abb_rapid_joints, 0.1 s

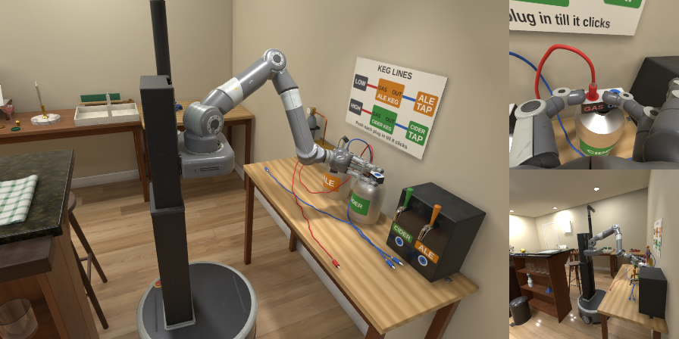R joints -31 60 -41 122 30 -76 144, 742 -112 1016, 96 -20 -21, -20 -98 3, 26, tips 0 -26 158, 30 124 157, 0 23 160, -30 122 159. Torso joints 835. Base. Camera -102 -1112 1610, 28 84 -47, 95 -30 4
MoveAbsJ [-30.6,59.6,-41.3,122.3,30.1,-75.6,143.6], vmax, fine, tool0;
g_MoveTo 25.8;
Set_thumb [0.0,-25.6,157.6];
Set_index [30.3,124.4,157.0];
Set_middle [0.0,23.5,159.7];
Set_ring [-30.3,122.0,159.4];
Set_torso [835.5];
Set_base [0.0,0.0,0.0];

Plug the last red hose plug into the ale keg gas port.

MoveAbsJ [-31.7,57.3,-43.0,127.5,27.7,-78.6,144.7], vmax, fine, tool0;
Set_thumb [0.0,-25.5,157.6];
Set_index [30.3,124.2,157.1];
Set_middle [0.0,24.1,159.8];
Set_ring [-30.3,126.1,155.4];
